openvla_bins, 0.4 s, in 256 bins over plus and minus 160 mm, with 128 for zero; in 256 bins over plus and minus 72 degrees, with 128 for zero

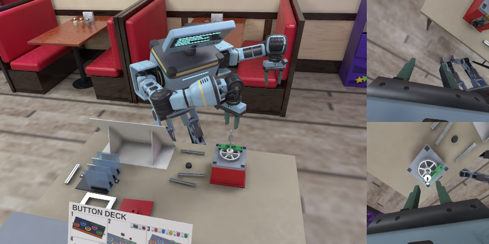R 221 10 1253, 5 81 59, -69 -39 61, 40. L 497 -222 1519, 6 90 44, -99 9 -5, 62. Base. Camera 1074, -5 -81 -58

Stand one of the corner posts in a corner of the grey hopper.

114 130 129 128 119 121 92 128 128 128 128 128 128 143 128 128 128
